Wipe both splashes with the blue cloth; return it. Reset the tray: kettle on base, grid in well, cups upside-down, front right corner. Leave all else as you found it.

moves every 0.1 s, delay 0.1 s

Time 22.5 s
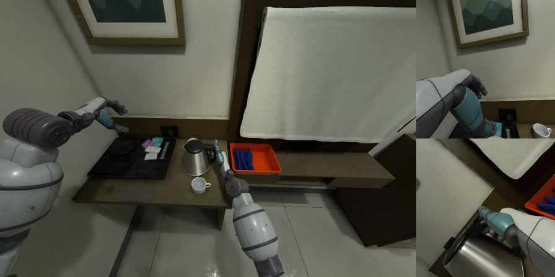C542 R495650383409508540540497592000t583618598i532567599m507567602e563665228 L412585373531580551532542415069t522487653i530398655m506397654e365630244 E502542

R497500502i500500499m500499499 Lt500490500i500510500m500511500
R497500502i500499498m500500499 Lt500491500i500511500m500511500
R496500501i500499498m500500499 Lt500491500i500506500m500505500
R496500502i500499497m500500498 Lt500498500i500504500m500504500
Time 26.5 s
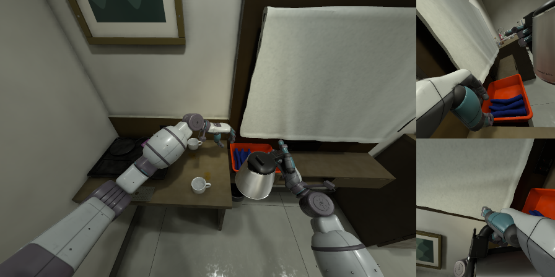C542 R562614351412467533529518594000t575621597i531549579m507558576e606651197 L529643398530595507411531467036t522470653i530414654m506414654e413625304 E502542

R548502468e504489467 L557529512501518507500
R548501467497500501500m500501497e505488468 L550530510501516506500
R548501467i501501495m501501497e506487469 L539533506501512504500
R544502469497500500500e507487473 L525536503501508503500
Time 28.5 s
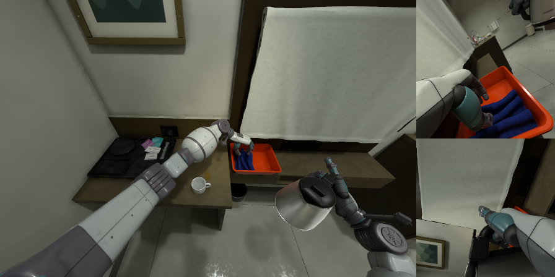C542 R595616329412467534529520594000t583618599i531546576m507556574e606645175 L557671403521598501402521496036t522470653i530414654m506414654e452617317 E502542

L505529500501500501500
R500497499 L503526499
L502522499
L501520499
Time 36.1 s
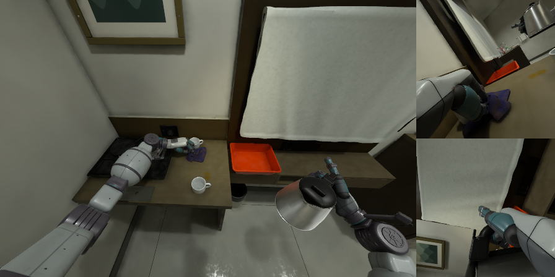C542 R595616329412467534529520594000t583618599i531546576m507556574e606645175 L473671406551585515419553474000t520445651i533432657m505434657e399633287 E502542

L495503514
L473503517
L464503516500502500500
L469503512500506501500
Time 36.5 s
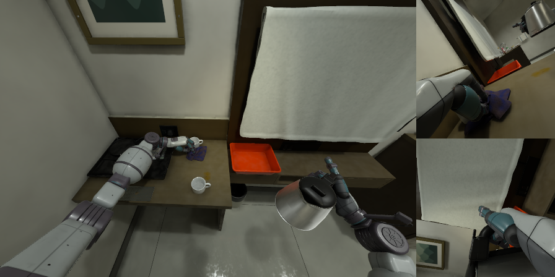C542 R595616329412467534529520594000t583618599i531546576m507556574e606645175 L469672410551584515419554475000t520445651i533432657m505434657e401632290 E502542

L485503503500511501500
L501503491500516501500
L512503479499516501500
L516503472499513501500
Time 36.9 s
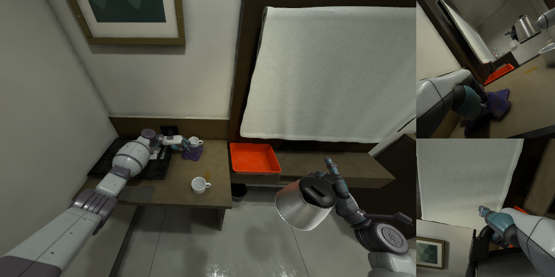C542 R595616329412467534529520594000t583618599i531546576m507556574e606645175 L465672410553584507417554489000t520445651i533432657m505434656e403626297 E502542

L520503465499508501500
L522503460
L524503457
L524503456
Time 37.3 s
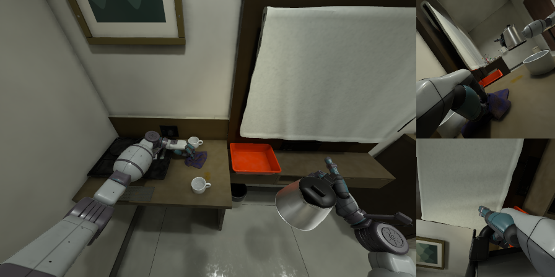C542 R595616329412467534529520594000t583618599i531546576m507556574e606645175 L473672396553585502415553496000t520445651i533432657m505434656e401630292 E502542

L524503457
L525503458
L529503462
L533503468
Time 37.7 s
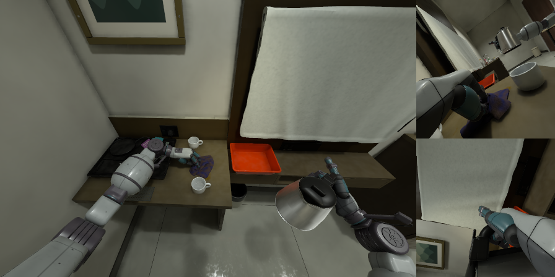C542 R595616329412467534529520594000t583618599i531546576m507556574e606645175 L483672380553585502415553496000t520445651i533432657m505434656e397638278 E502542

L540503480
L545503489
L547503493
L541503492500500500500
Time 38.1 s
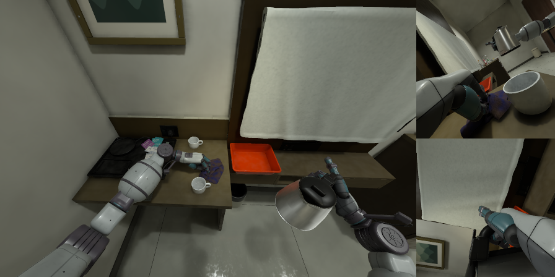C542 R595616329412467534529520594000t583618599i531546576m507556574e606645175 L499672373553585501415553496000t520445651i533432657m505434656e400642274 E502542

L514503489
L482503489
L460503493
L454503496
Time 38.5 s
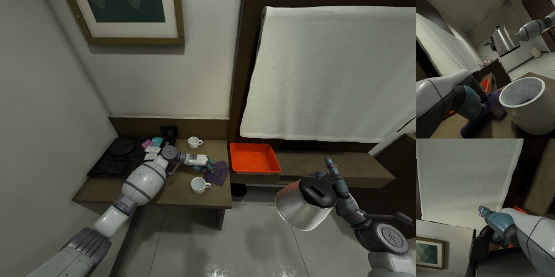C542 R595616329412467534529520594000t583618599i531546576m507556574e606645175 L500672369553585502415553496000t520445651i533432657m505434656e402644272 E502542

L465503492
L482502487
L510503487
L533503492
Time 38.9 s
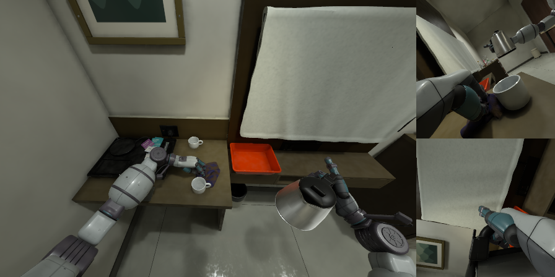C542 R595616329412467534529520594000t583618599i531546576m507556574e606645175 L489672366553585502416553496000t520445651i533432657m505434656e395643266 E502542

L548503495
L544502495
L518502491
L489502488
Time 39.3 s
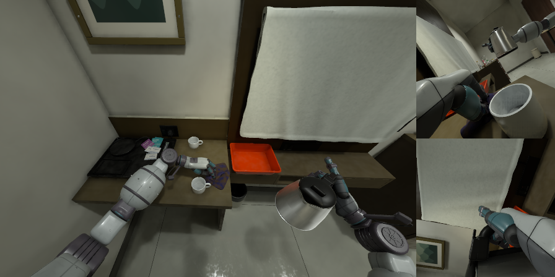C542 R595616329412467534529520594000t583618599i531546576m507556574e606645175 L505672364553585501415553496000t520445651i533432657m505434656e401646268 E502542

L466503495
L458503504
L459502510
L466503508
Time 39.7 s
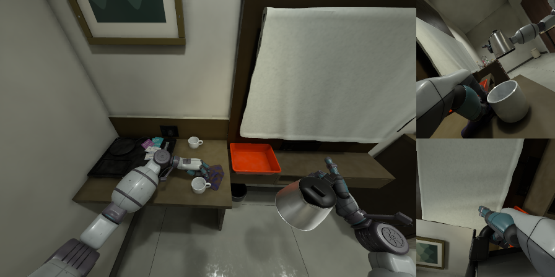C542 R595616329412467534529520594000t583618599i531546576m507556574e606645175 L493672364553584502416554496000t520445651i533432657m505434656e396645265 E502542

L479503505
hold
L498502499
hold
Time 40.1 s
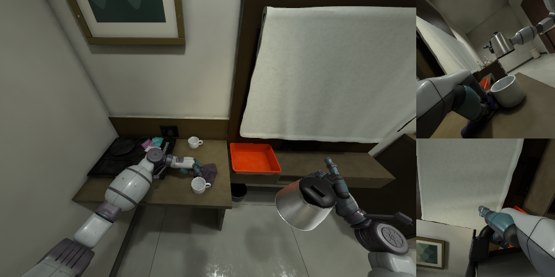C542 R595616329412467534529520594000t583618599i531546576m507556574e606645175 L486672365554584502416554496000t520445651i533432657m505434656e393643264 E502542

hold
L503485502
L508467504
L516452508500500501500
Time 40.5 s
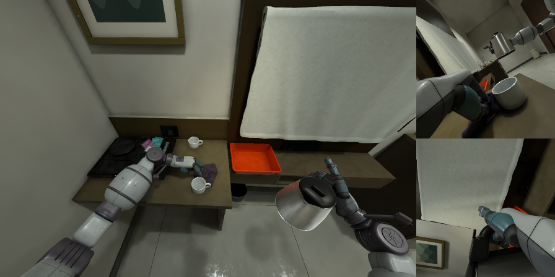C542 R595616329412467534529520594000t583618599i531546576m507556574e606645175 L487668365553585501416553496000t520445651i533432656m505434656e393643265 E502542

L523451510500500502500
L535455515500500504500
L546462519500500505500
L557473523500500507500
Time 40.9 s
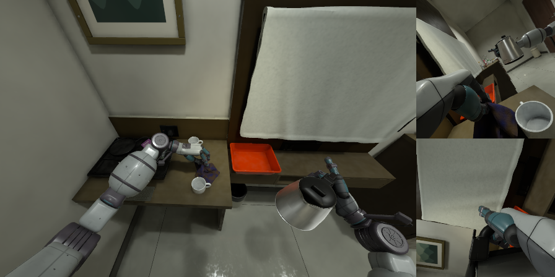C542 R595616329412467534529520594000t583618599i531546576m507556574e606645175 L498650370550587501413550496000t520445651i533432656m505434656e394639275 E502542

L562483525500500508500
L565488526500500509500
L565490526500500509500
L565489526501500509500
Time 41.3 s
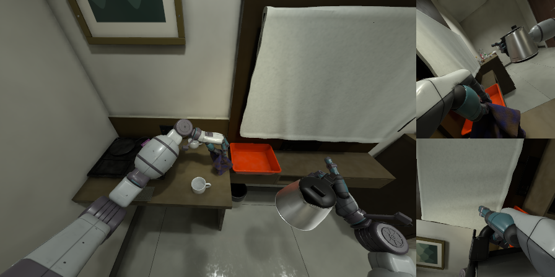C542 R595616329412467534529520594000t583618599i531546576m507556574e606645175 L522643381539592500408539496000t520445651i533432656m505434656e410633293 E502542

L566491526501499509500
L566494526501499509500
L563501526501500509500
L552517525501500508500
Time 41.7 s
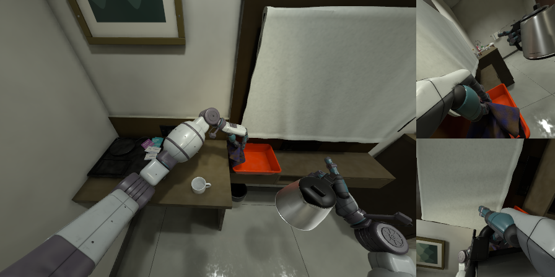C542 R595616329412467534529520594000t583618599i531546576m507556574e606645175 L548641392527596500404527496000t520445651i533432656m505434656e433623311 E502542

L539534522501499506500
L522550516e531496502
L509556513
L500558510501500500500
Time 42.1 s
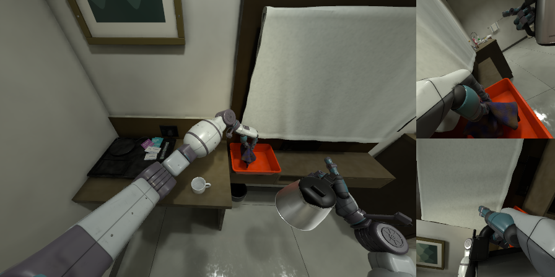C542 R595616329412467534529520594000t583618599i531546576m507556574e606645175 L561655400520598500402520495000t520445651i533432656m505434656e452616317 E502542

L499556507
L500547505e514503497
L500540504e508497501
L499534503e506493504
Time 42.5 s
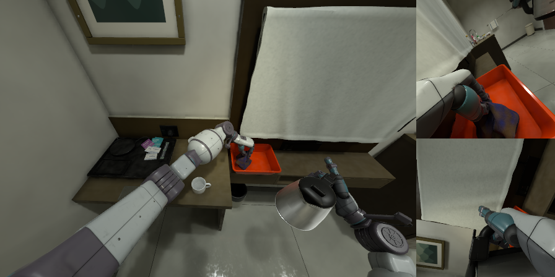C542 R595616329412467534529520594000t583618599i531546576m507556574e606645175 L562676404520598500402520496000t520445651i533432656m505434656e460617316 E502542

L498528503e508492504
L499519501e506496502
hold
hold
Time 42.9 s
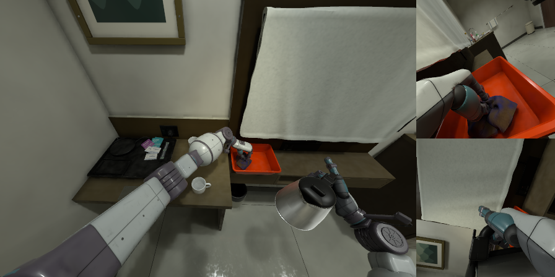C542 R595616329412467534529520594000t583618599i531546576m507556574e606645175 L562685405520598501402520496000t520445651i533432656m505434656e463614317 E502542

L498502500
hold
hold
hold
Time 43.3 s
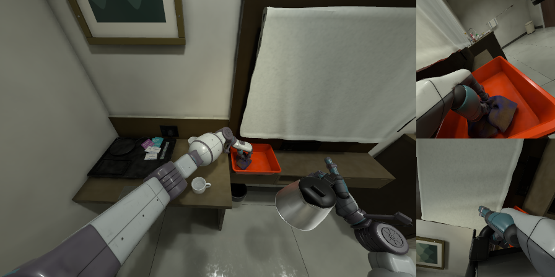C542 R595616329412467534529520594000t583618599i531546576m507556574e606645175 L562685405520598501402520496000t520445651i533432656m505434657e463614317 E502542

L499486498e486497505
L499470496e474494508
L498456495e470492508
L497453493500500499500e474492506
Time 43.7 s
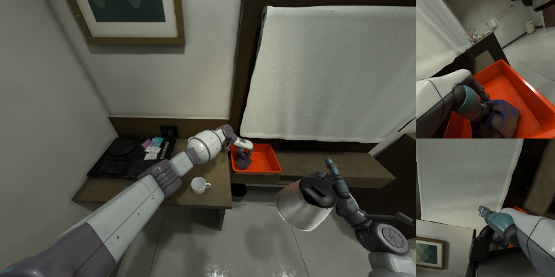C542 R595616329412467534529520594000t583618599i531546576m507556574e606645175 L562677404520598501402520495000t520445651i533432656m505434656e458613319 E502542

L494452494e474493505
L489453495500500497500e473493505
L477457498499500495500e466498502
L464459503499499492500e459501498
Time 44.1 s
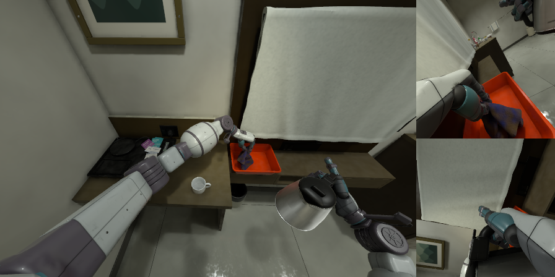C542 R595616329412467534529520594000t583618599i531546576m507556574e606645175 L559659402522598502403522495000t520445651i533432656m505434657e447611321 E502542

L450468506499499488500e455510490
L440474509499499485500e458518482
L435479512500500485500
L435482513500500486500
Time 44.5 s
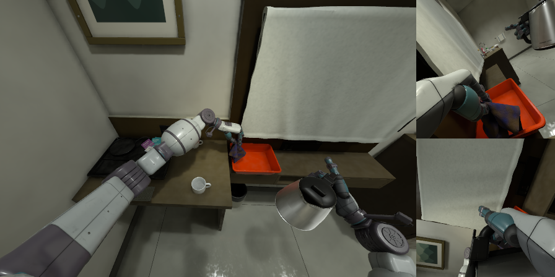C542 R595616329412467534529520594000t583618599i531546576m507556574e606645175 L540646404538593502408538494000t520445651i533432656m505434657e430613318 E502542

L436482514501500489500
L437487513501499491500
L443501511501499493500e475502490
L450520508500500495500
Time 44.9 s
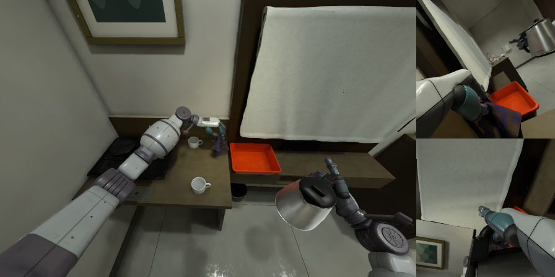C542 R595616329412467534529520594000t583618599i531546576m507556574e606645175 L515639409551586504414551494000t520445651i533432656m505434657e416617311 E502542

L461536506500500497500
L469545505
L476549503
L478548502500500500500
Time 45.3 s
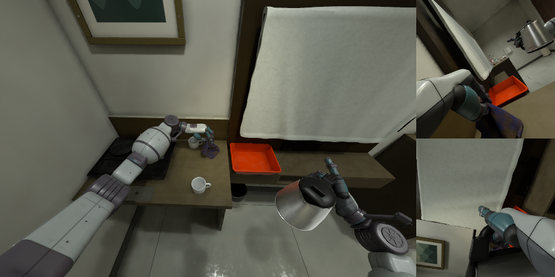C542 R595616329412467534529520594000t583618599i531546576m507556574e606645175 L500654412554584504416554494000t520445651i533432656m505434657e413620307 E502542

L482542501
L485536500
L489528501e505500502
L491523500e504498503
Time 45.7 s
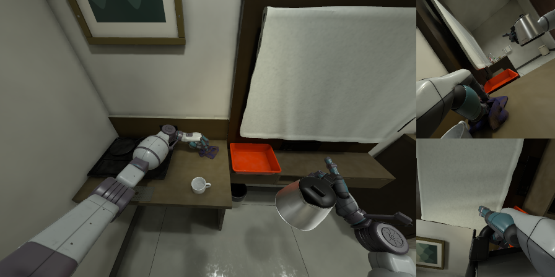C542 R595616329412467534529520594000t583618599i531546576m507556574e606645175 L493670413555583504417555494000t520445651i533432656m505434657e416623306 E502542

L495515500e502499502
hold
hold
hold
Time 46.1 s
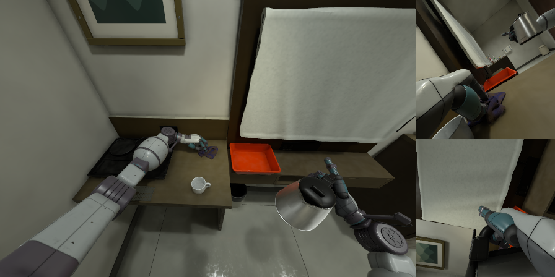C542 R595616330412467534529520594000t583618599i531546576m507556574e606645176 L492672414556583505417556495000t520445651i533432657m505433657e417622308 E502542

hold
hold
hold
hold
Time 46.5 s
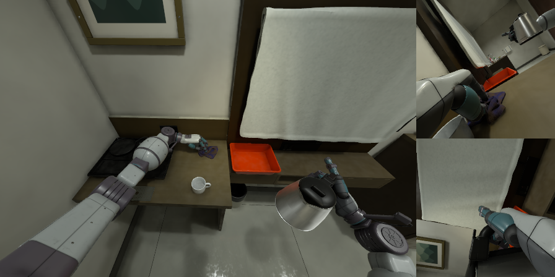C542 R595616330412467534529520594000t583618599i531546576m507556574e606645176 L492672414556583505417556495000t520445651i533432657m505433657e417622308 E502542

hold
hold
hold
L498509499
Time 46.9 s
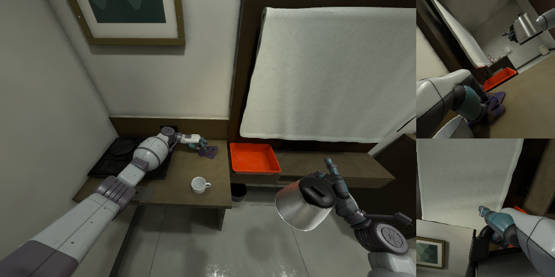C542 R595616329412467534529520594000t583618599i531546576m507556574e606645176 L492672414556583505417556495000t520445651i533432657m505433657e417623308 E502542

L498506499
L498505500
L497505500
L486504499
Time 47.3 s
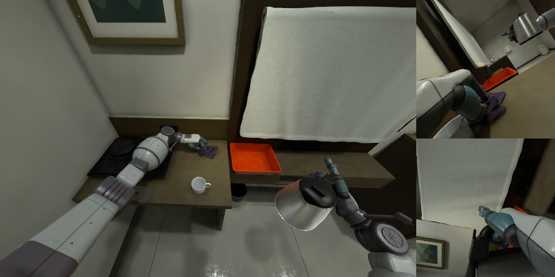C542 R595616329412467534529520594000t583618599i531546576m507556574e606645175 L492671413555583505417555495000t520445651i533432657m505434657e416623307 E502542

L472504497
L463503494
L465503492
L488504497
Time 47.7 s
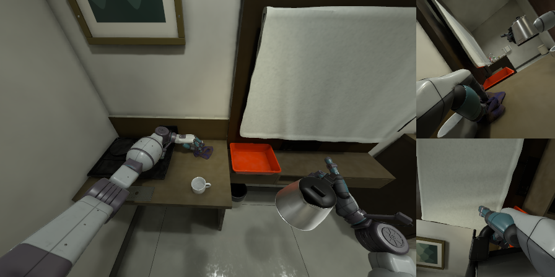C542 R595616329412467534529520594000t583618599i531546576m507556574e606645175 L481671412555584505417555494000t520445651i533432656m505434657e411623305 E502542

L518503505
L535503507
L535503503
L522503499
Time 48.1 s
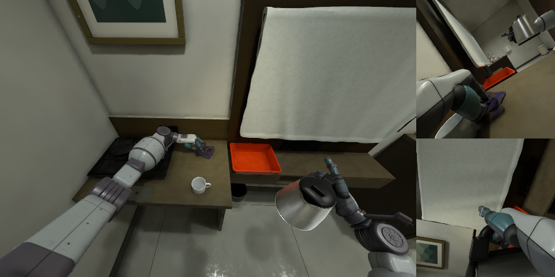C542 R595616329412467534529520594000t583618599i531546576m507556574e606645175 L487672413555584504417555494000t520445651i533432656m505434657e414622306 E502542

hold
hold
L501503499
hold
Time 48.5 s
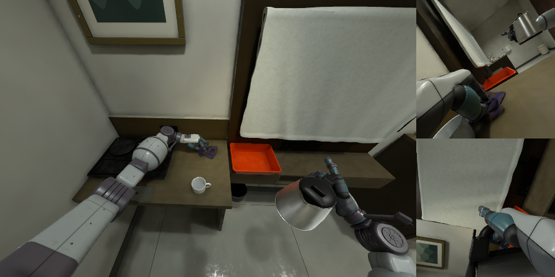C542 R595616329412467534529520594000t583618599i531546576m507556574e606645175 L491671413555584504417555494000t520445651i533432656m505434657e416623307 E502542

L503497499
L506481499
L511465498
L516453497500500501500e488492501
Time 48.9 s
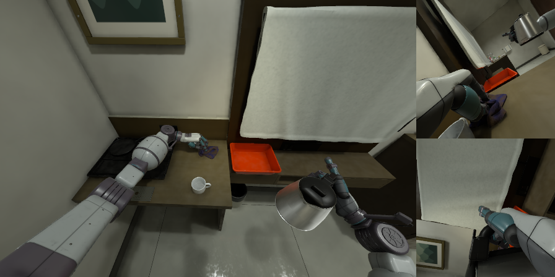C542 R595616329412467534529520594000t583618599i531546576m507556574e606645175 L493667412554584504416554494000t520445651i533432656m505434657e416623306 E502542

L524453494500500502500e490491504
L535457492500501504500
L546466489499501506500
L556474487499501507500
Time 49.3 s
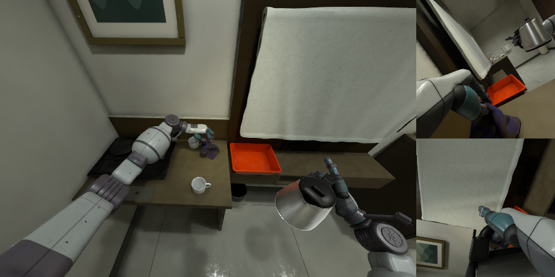C542 R595616329412467534529520594000t583618599i531546576m507556574e606645175 L504650410550586504414550494000t520445651i533432656m505434657e412620307 E502542

L561482485499501509500
L564488483499501510500e523490516
L564488484500500510500e526487518
L564490483500500510500e531486518
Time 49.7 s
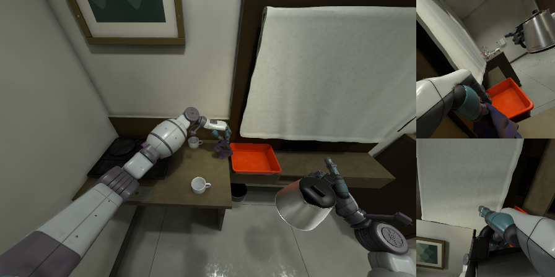C542 R595616329412467534529520594000t583618599i531546575m507556574e606645175 L528643404538592502408538495000t520445651i533432656m505434657e419616313 E502542

L564492483500501509500e537485517
L563499485499501509500
L557513488499501509500
L543530494500501507500
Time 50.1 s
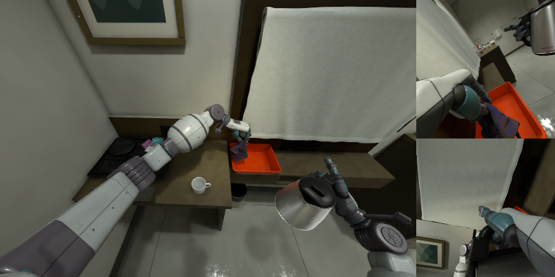C542 R595616329412467534529520594000t583618599i531546575m507556574e606645175 L553642398526597500403526495000t520445651i533432656m505434657e434611320 E502542

R499498500497501500500 L526544501501500504500
L510553506
R498497499497500500500 L502554508
L498551508
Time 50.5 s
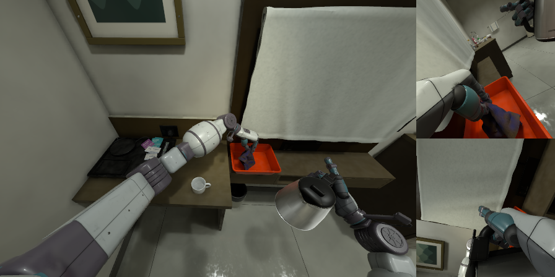C542 R595616329412468535530520593000t583618599i531546576m507556574e606645175 L563660399520598500402520496000t520445651i533432656m505434657e449612320 E502542

R500498500 L499546506500500500500e517506495
L499540505
L500533504
L500530503
